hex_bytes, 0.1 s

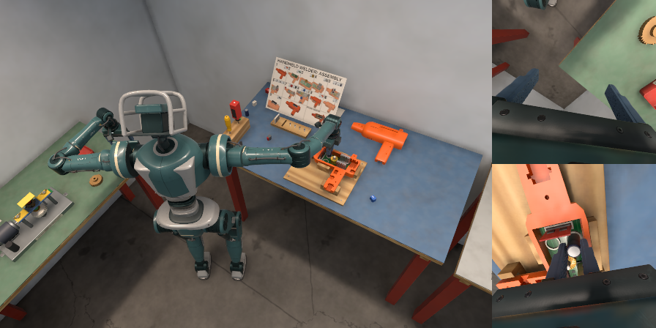R 253 1391 1085, 0 100 0, 55 0 83, 21. L -824 1317 1186, 0 100 1, -100 0 7, 110. Base. Camera 1471, -10 80 60, 99 12 0

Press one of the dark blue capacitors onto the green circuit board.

8027FF829800800800FF2800800800800800800000800800800
